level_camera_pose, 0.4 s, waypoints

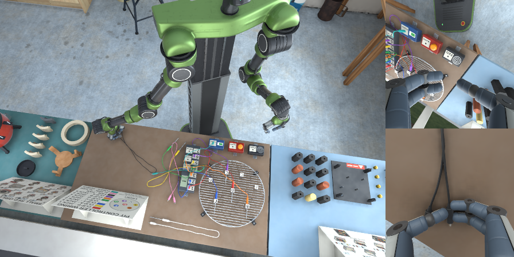R -517 1542 641, -4 100 -5, -70 -6 -71, 4, tips 0 -11 125, 12 9 129, -12 11 129. L 443 1306 570, -25 95 -20, 94 29 19, 22, tips 0 20 130, 12 -19 131, -12 -19 130. Base. Camera 2389, 0 91 41, 100 0 0
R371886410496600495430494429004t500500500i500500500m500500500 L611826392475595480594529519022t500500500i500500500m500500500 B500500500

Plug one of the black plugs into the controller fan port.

R381872403488597481437478426000t500508496i500493496m500493496 L611826392475595480594529519023m500499500
